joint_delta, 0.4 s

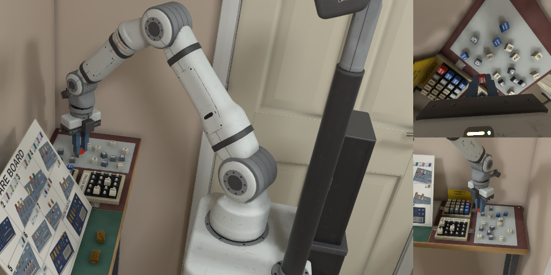R joints 27 39 99 0 41 9, 555 -257 60, 0 0 -100, -59 -81 0, 17. Torso joints 535. Base. Camera 120 1109 977, 4 -86 -51, -98 -12 13

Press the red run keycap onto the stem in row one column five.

R483436631503434894483 B500500500
